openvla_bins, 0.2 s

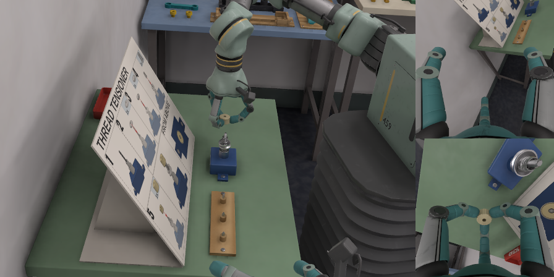R 39 -39 1263, -5 82 56, -100 -3 -4, 20, tips 0 -19 132, 15 9 131, -15 8 132. L 65 204 654, -60 -5 80, 75 -38 55, 142, tips 0 82 147, 71 -41 147, -71 -41 147. Base. Camera 742, 5 -82 -56

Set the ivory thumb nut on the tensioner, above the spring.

129 124 103 129 106 113 9 128 128 128 128 128 128 128 128 128 128 128 128 128 128 128 255 128 128 128 128 128 128 128 128 128 128 128 128
